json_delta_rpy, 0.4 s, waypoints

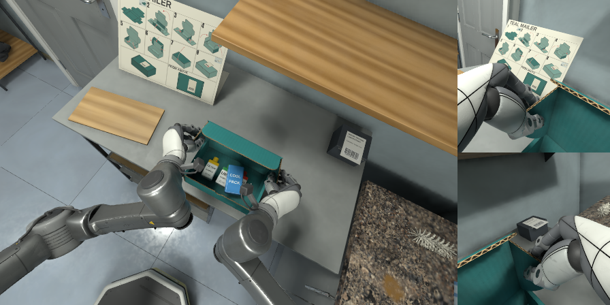R 758 -180 169, 67 30 -68, 51 -85 13, 0, tips 17 43 134, 26 60 137, 6 58 134, -11 54 130. L 756 67 169, 67 -29 -68, -50 -86 -12, 0, tips 17 -42 134, 26 -60 137, 6 -57 136, -12 -51 131. Base. Camera 502 -82 738, 40 8 -91, 45 -89 12

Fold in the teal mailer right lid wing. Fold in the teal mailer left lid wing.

{"right": {"position": {"x": -16.2, "y": 15.1, "z": -13.6}, "rotation": {"roll": 1.2, "pitch": -2.5, "yaw": -2.4}, "grip": 0.01, "thumb": {"thumb_x": -2.1, "thumb_y": 2.7, "thumb_z": -0.8}, "index": {"index_x": -1.9, "index_y": -8.5, "index_z": -2.5}, "middle": {"middle_x": 0.0, "middle_y": 1.0, "middle_z": 1.0}, "ring": {"ring_x": 0.0, "ring_y": 1.0, "ring_z": 1.0}}, "left": {"position": {"x": -15.9, "y": -15.3, "z": -13.6}, "rotation": {"roll": -0.8, "pitch": -2.9, "yaw": 2.4}, "thumb": {"thumb_x": -3.0, "thumb_y": -1.8, "thumb_z": -1.0}, "index": {"index_x": -2.0, "index_y": 9.6, "index_z": -3.0}, "middle": {"middle_x": -0.1, "middle_y": 0.7, "middle_z": -0.1}, "ring": {"ring_x": 0.0, "ring_y": -0.5, "ring_z": -0.2}}, "base": {"forward": -0.9, "left": -0.7, "turn_left": 0.0}}
